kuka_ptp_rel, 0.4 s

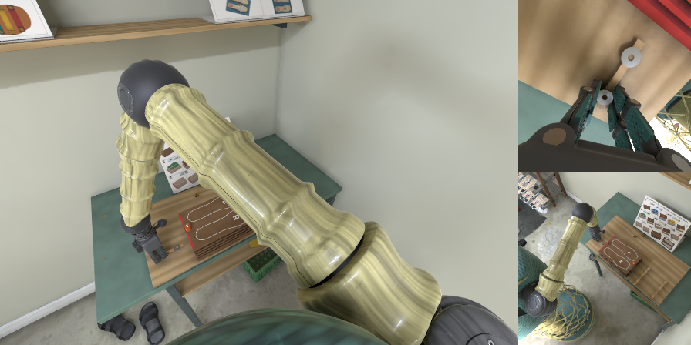R joints 112 -20 23 92 -35 -24 128, 663 149 34, 0 0 -100, -94 -35 0, 24. Torso joints 790. Base. Camera 125 -36 844, 67 -32 -67, -43 -90 0

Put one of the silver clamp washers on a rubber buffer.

PTP_REL {A1 3.89, A2 3.08, A3 3.94, A4 2.88, A5 -3.60, A6 -3.10, A7 2.74}
GRIP(20.0)
